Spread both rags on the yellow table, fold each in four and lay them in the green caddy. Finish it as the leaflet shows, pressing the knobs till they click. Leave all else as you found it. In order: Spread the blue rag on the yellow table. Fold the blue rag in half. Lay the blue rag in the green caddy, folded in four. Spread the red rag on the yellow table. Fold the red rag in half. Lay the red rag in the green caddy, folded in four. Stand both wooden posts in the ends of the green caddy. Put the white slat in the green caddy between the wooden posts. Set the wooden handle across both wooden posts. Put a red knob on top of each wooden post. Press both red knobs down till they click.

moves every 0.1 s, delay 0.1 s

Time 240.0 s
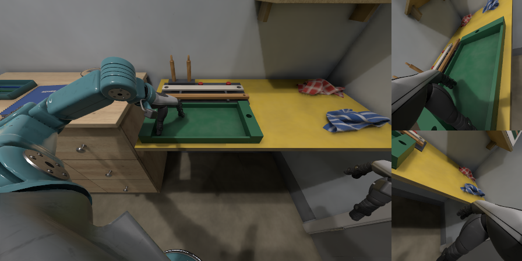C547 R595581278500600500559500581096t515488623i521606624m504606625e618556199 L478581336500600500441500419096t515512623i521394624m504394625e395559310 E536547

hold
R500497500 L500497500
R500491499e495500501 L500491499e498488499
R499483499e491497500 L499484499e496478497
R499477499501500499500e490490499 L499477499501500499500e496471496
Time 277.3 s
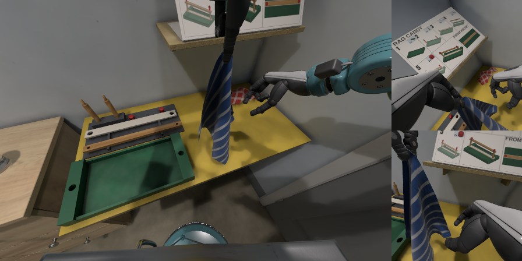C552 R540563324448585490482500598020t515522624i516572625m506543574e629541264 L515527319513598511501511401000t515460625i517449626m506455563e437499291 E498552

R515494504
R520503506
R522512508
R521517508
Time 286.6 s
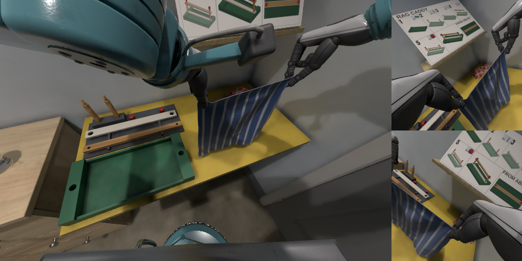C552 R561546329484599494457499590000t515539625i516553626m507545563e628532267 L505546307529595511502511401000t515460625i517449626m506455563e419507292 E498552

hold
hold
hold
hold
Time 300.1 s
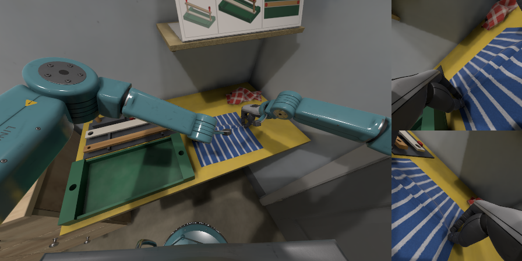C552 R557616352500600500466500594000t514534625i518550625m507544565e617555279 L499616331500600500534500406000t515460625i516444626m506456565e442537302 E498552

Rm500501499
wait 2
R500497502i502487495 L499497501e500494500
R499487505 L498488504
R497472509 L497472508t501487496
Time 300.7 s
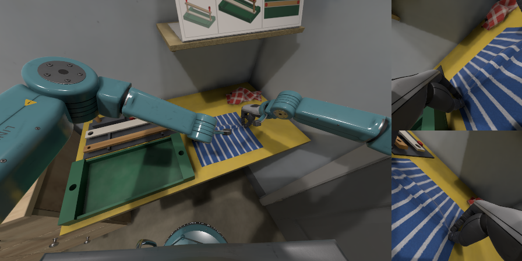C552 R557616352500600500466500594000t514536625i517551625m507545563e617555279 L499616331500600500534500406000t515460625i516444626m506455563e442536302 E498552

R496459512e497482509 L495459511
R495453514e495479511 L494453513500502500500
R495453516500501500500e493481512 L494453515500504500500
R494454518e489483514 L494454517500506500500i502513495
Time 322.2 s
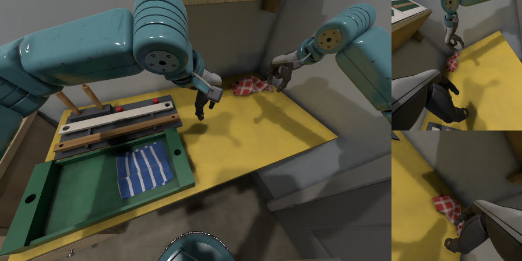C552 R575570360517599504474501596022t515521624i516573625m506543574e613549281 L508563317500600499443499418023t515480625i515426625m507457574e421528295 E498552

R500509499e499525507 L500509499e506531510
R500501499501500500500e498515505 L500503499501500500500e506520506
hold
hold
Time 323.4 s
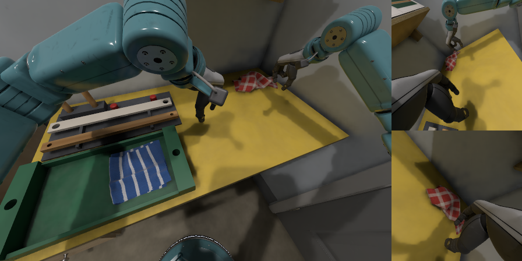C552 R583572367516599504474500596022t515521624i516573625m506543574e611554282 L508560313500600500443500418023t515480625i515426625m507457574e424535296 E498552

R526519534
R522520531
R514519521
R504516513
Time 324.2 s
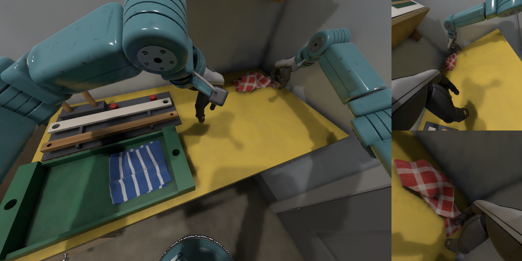C552 R592584386517599504473501596022t515521624i516573625m506543574e599552291 L508560313500600500443500418023t515480625i515426625m507457574e424535296 E498552

R496504509
R499506504
R500505501
Rt500505500i500498500m500500499
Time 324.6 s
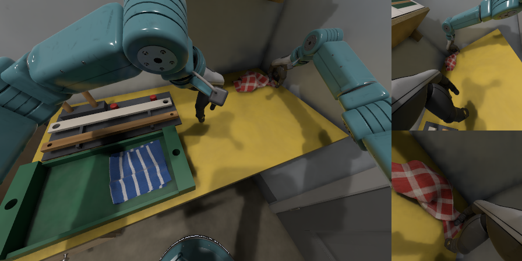C552 R591585389517598505473500596022t515521624i516571625m506543574e594550294 L508560313500600500443500418023t515480625i515426625m507457574e424535296 E498552

Rt500509499i500494499m500500497 L500501501
Rt501511498i501492499
Rt501510498i501492499m500500497
Rt501505499i500497500m500500497
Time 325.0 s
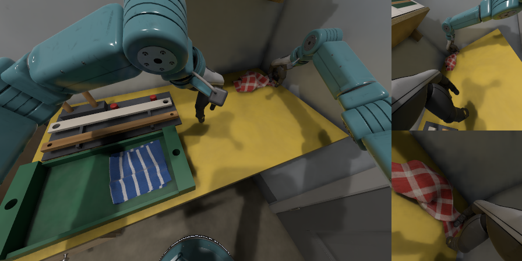C552 R591585389517598504473500596012t515528623i516567624m506543571e594550294 L508560313500600500443500418023t515480625i515426625m507457574e424535296 E498552

Rm500500497
R501505499t500498501i500500501m500500497
Rt500503500i500495499m500500497
Rt501505499i501494499m500500497
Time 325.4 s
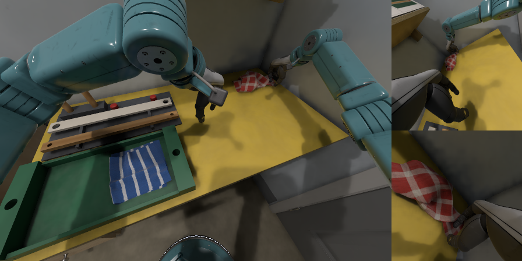C552 R590585389517598505473500596009t515530623i516565624m506543568e594550294 L508560313500600500443500418023t515480625i515426625m507457574e424535296 E498552

Rt501507499i501493499
Rm500501498
Ri501495499
Rt500503500i501495499m500501499
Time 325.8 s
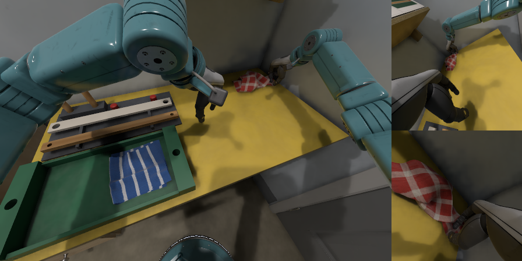C552 R590585389517598505473500596001t516536622i516561624m506544564e594550294 L508560313500600500443500418023t515480625i515426625m507457574e424535296 E498552

Ri501495499m500501499
hold
Rt500503499i500496499
Ri500496499
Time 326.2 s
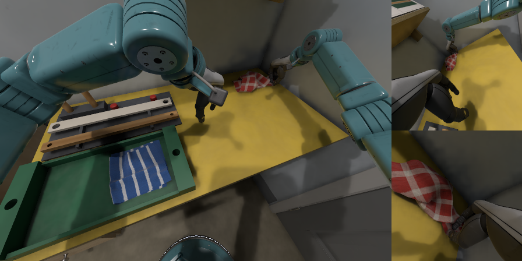C552 R590585389517598505473500596000t516538622i517557623m506545563e594550294 L508560313500600500443500418023t515480625i515426625m507457574e424535296 E498552

R501504499
Rt500502500
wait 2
R501503498t500502500i500497500
R500496495 L500502500500503500500
R499488490t500502499i501496499 L499505500500506500500
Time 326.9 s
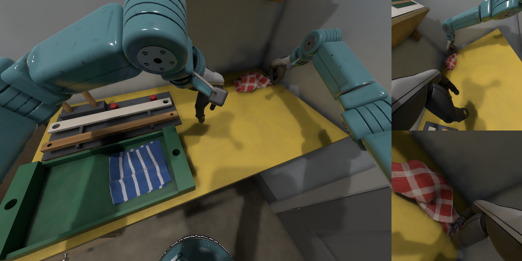C552 R590585389517598505473500596000t516540622i516556623m506545563e594550294 L508560313500600500443500418023t515480625i515426625m507457574e424535296 E498552

R492477480500501500500t500504499i501495499 L497508499500511500500
R485473470500502501500t500501500i500498500 L496511498500515500500
R479478462499502502500t500500501i500499500m500500501 L496513498500517501500
R474485458499503503500t500502500i500498500e523506481 L496513498499516501500
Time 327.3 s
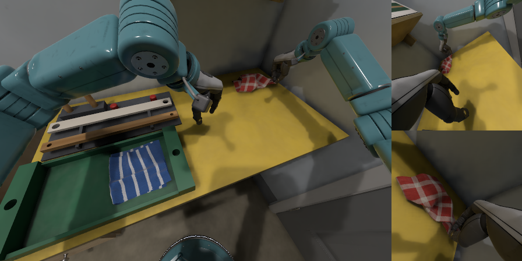C552 R587577381517598505474500597000t516540623i517555624m506545563e601552290 L507563313500600500432500427023t515480625i515426625m507457574e420538295 E498552

R472488456499503503500t500504499i500496499 L496510499499512500500
R472489455498503503500t500505498i500495498 L498506499500508500500
R473487456498502503500t500507498i501493498m500500499 L499504500500504500500
R473485457498502503500
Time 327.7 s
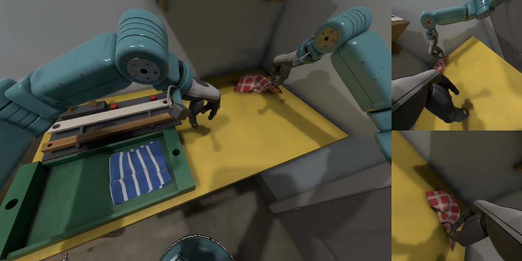C552 R576571363513599503478500598000t516540623i516555624m506545564e609555283 L506567312500600500419499441023t515480625i515426625m507457574e417542294 E498552

R475478459499503504500
R478473460499503504500
R481468463499503503500e503482503
R483464465498503503500e505469503
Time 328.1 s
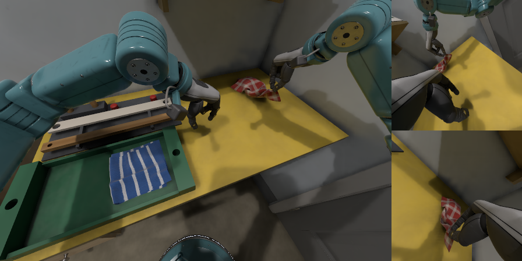C552 R567564348509600503481499598000t516540623i516555624m506545563e612554281 L505568312500600500419499442023t515480625i515426625m507457574e417543294 E498552

R485461467498502503500e507461501
R486460467499502503500e505457499
R485460467499503503500e503457498
R485460467499503503500e500456497
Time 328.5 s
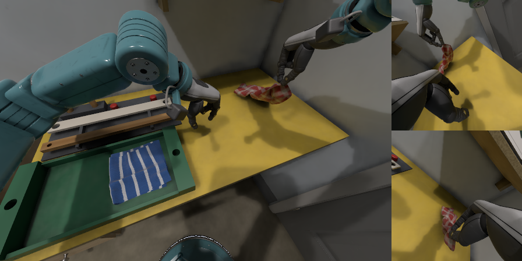C552 R559546331505600501485500599000t515540623i516555624m506545563e615539281 L505568312500600500419499442023t515480625i515426625m507457574e417543294 E498552

R486461468499502503500e499457495
R487464470499502503500e499459492
R490472477499502502500e498466492
R493480484t500505499i500496499e499475493
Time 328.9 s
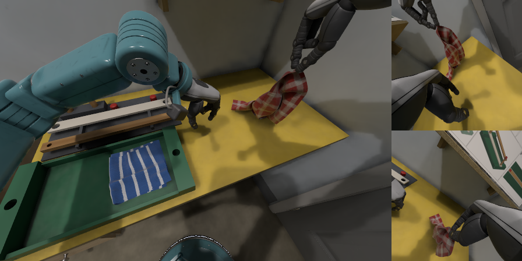C552 R553530317501600500489500599000t515540623i516555624m506545563e615521279 L505568312499600500419499442023t515480625i515426625m507457574e417543294 E498552

R496491493t500502500i500499500m500500501e499488495
R499497498499500501500i500498499m500500503
Rt500503499
Rm500500503
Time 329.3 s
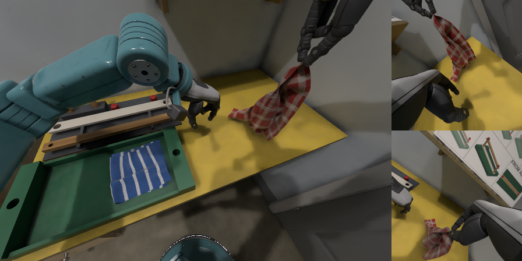C552 R551526313500600499490501600000t515540624i516555625m506545564e614515277 L505568313499600500419499442023t515480625i515426625m507457574e417543294 E498552

hold
R500499500 L500499500
R500495499501500500500 L500495499e502501499
R500488498e495497504 L500488499e504498497
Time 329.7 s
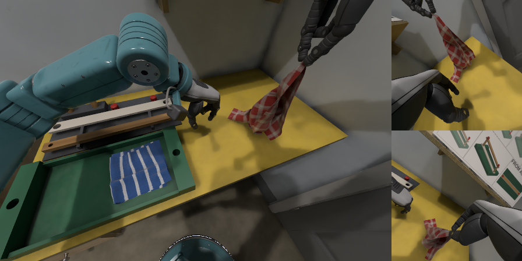C552 R551525313500600499490501600000t515540624i516555625m506545566e614515277 L505568313500600500419499442023t515480625i515426625m507457574e417543294 E498552

R500480498e492493505 L500480498501501500500e505492494
R500475499e491488504 L500474499e506487492
R500474499e492483501 L500474499e506484491
R499476499e494483499 L500476500e505482491
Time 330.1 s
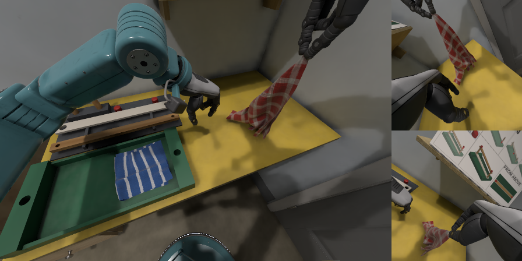C552 R551523316500600500490500600000t515540624i516555625m506545566e612517281 L505566315500600501418500442023t515480625i515426625m507457574e419546295 E498552

R500479500e495483497 L500479500e503482491
R500481501e496484497 L500481500e503483491
R500480501501500500500e496484497 L500480500e504483491
R500479501e496483497 L500479501e504483491
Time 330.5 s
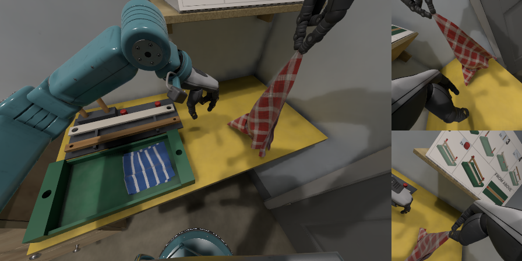C552 R550523321500600500490500600000t515540624i516555625m506545566e609520286 L505566320500600500418500442023t515480625i515426625m507457574e420548296 E498552

R500480500e495483497 L500480501e504483491
R500480501e494484498 L500481501e504484491
R500483502499500500500e494486498 L500483501e504486491
R500490502e496490498 L500489501499499500500e504492492
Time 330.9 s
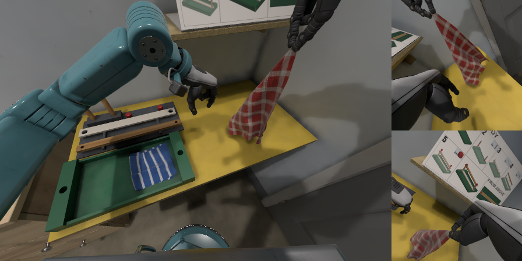C552 R550524326500600501490499600000t515540624i516555625m506545566e607523289 L505567326499600500418500443023t515480625i515426625m507457574e421550297 E498552

R500497502 L500497501e504500496
hold
hold
hold
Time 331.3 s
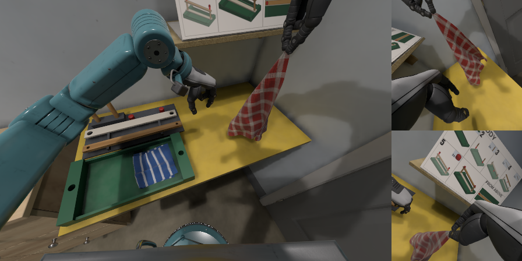C552 R550527329500600500490500600000t515540624i516555625m506545566e606526291 L505570328500600499419499442023t515480625i515426625m507457574e423554298 E498552

hold
hold
hold
hold
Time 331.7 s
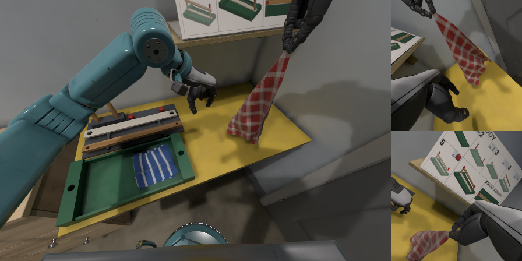C552 R550526329500600500490500600000t515540624i516555625m506545566e606525291 L505569328500600500419499442023t515480625i515426625m507457574e423554298 E498552

hold
R500500500
hold
hold
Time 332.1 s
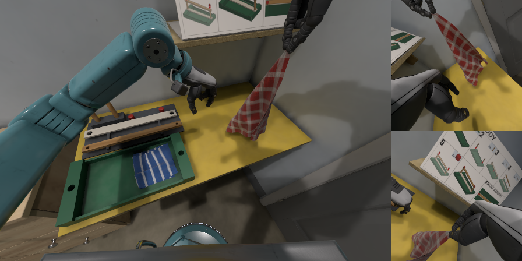C552 R550526329500600500490500600000t515540624i516555625m506545566e606525291 L505569328499600500419499442023t515480625i515426625m507457574e423554298 E498552

hold
hold
hold
hold
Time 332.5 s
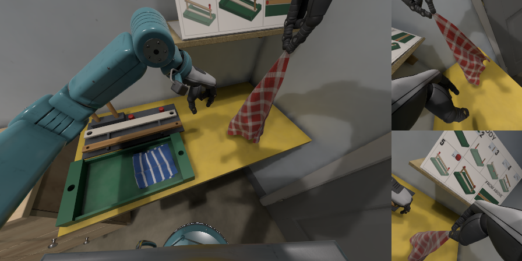C552 R550526329500600500490500600000t515540624i516555625m506545566e606525291 L505569328499600500419499442023t515480625i515426625m507457574e423554298 E498552

hold
hold
hold
hold
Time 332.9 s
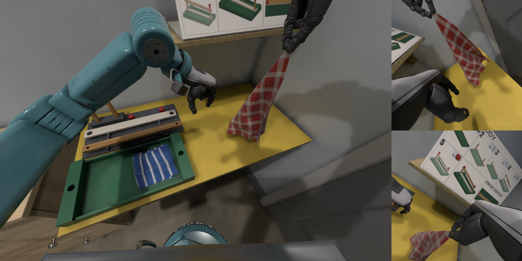C552 R550526329500600500490500600000t515540624i516555625m506545566e606525291 L505569328499600500419499442023t515480625i515426625m507457574e423554298 E498552

hold
hold
hold
hold
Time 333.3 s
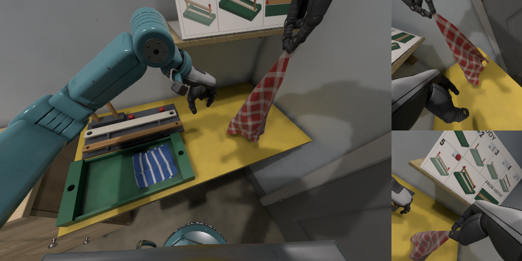C552 R550526329500600500490500600000t515540624i516555625m506545566e606525291 L505569328499600500419499442023t515480625i515426625m507457574e423554298 E498552

hold
hold
hold
hold
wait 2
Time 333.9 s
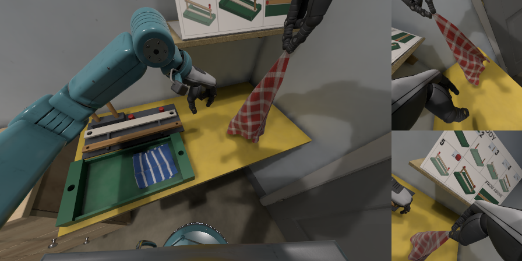C552 R550526329500600500490500600000t515540624i516555625m506545566e606525291 L505569328499600500419499442023t515480625i515426625m507457574e423554298 E498552

hold
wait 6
L502502499499498499500t500494500i500504500
L506503497499495497500
L511505495498491494500t500494500i500504500
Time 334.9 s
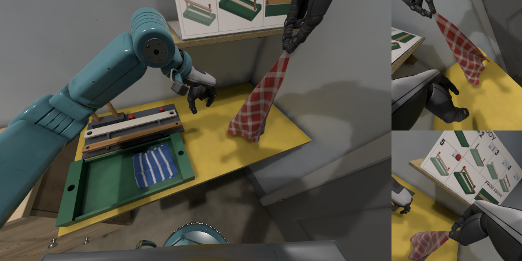C552 R550526329500600500490500600000t515540624i516555625m506545566e606525291 L505569328500600499419499441022t515479625i515427625m507457574e423554298 E498552

L514507493497487492500i500504500
L515509492496485491500t500498499i500501500
L516509491496485491500t500494498i500505499m500500498
L517509491496485491500t500499500i499500500m499500500
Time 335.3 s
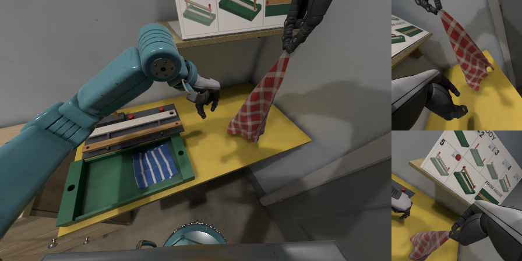C552 R550526329500600500490500600000t515540624i516555625m506545566e606525291 L510572326509600496429504430014t515473625i515431625m507457574e425559297 E498552

L517509491496485491500t500497500i500503500m500500499
L516509491496485491500t500495499i501506499m500500497
L516509491496485491500t500502500i500501500m500500501
L516509491496485492500
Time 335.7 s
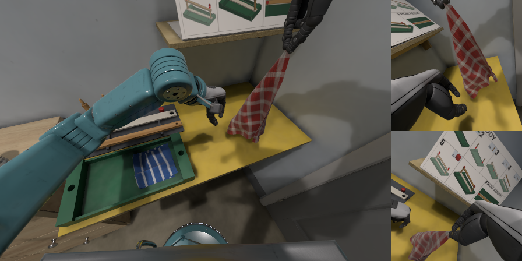C552 R550526329500600500490500600000t515540624i516555625m506545566e606525291 L519576321525597494450508414008t515469624i515435625m506457572e429565295 E498552

L517509491496485492500
L517509491496485491500
L516509491496484491500
L516509490496484491500
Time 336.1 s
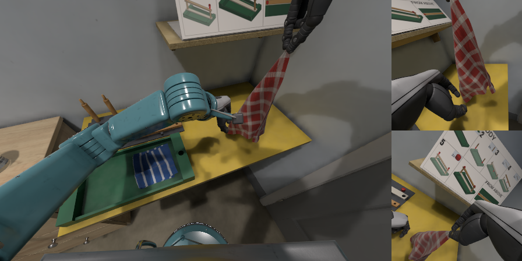C552 R550526329500600500490500600000t515540624i516555625m506545566e606525291 L526579318539592495471507405012t515472624i515434625m506457574e436572293 E498552

L517510490496485491500
L517510491496485491500
L518510491496485492500e519511491
L523511492497488494500e519500497
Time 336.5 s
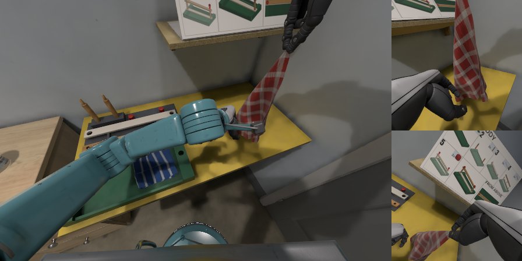C552 R550526329500600500490500600000t515540624i516555625m506545566e606525291 L534583314551586500494504400012t515472624i515434625m506457574e444580288 E498552

L528513494498492495500e518491504
L528512498e517486507
L524510500e515486506
L518506500e511488505
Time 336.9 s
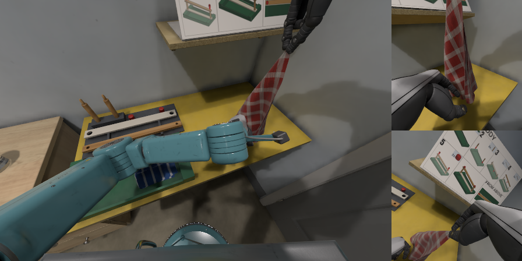C552 R550526329500600500490500600000t515540624i516555625m506545566e606525291 L545588312557582505508500400012t515472624i515434625m506457574e452578289 E498552

L511504499e507491504
L505502500
hold
L500500500
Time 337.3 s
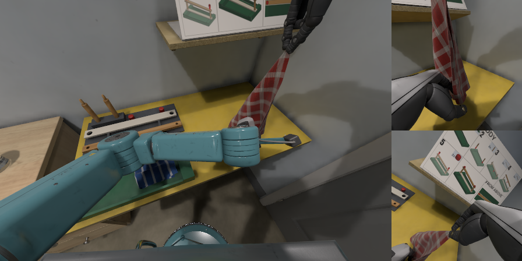C552 R550526329500600500490500600000t515540624i516555625m506545566e606525291 L550590312557582505507500400012t515472624i515434625m506457574e455574291 E498552

hold
Lt500499500i500502500
Lt500497500i500504500
hold
Lt500497500i500504500
Lt500497500i501504500
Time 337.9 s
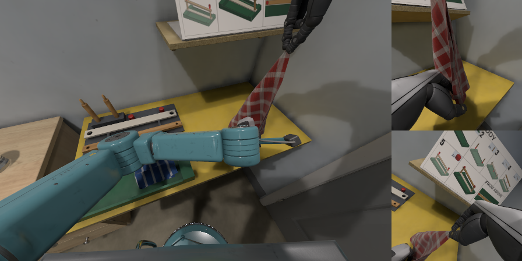C552 R550526329500600500490500600000t515540624i516555625m506545566e606525291 L550590312557582504507500400008t515470624i515437625m506457574e455574291 E498552

Li501504500
Lt500497500i501504500
Li500504500
Lt500497500i500504500
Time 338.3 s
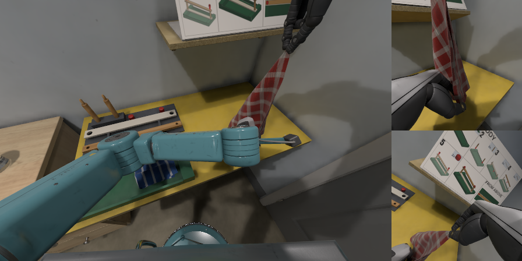C552 R550526329500600500490500600000t515540624i516555625m506545566e606525291 L550590312557582504507500400003t516467624i516441625m506457574e455574291 E498552

Lt500497500i500504500
Lt499497500i500505500
Lt499497501i500505500
Lt500497500i501505499
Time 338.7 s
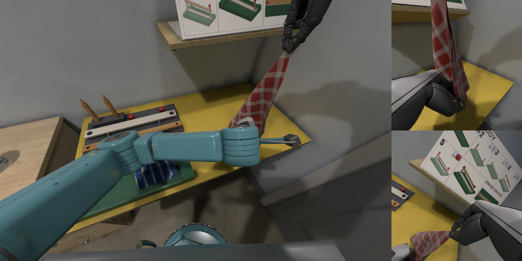C552 R550526329500600500490500600000t515540624i516555625m506545566e606525291 L550590312557582504507500400000t515463624i516447626m506457574e455574291 E498552

Lt500496500i501505498
Lt500494500i501505499
hold
Lt501496499i500502500
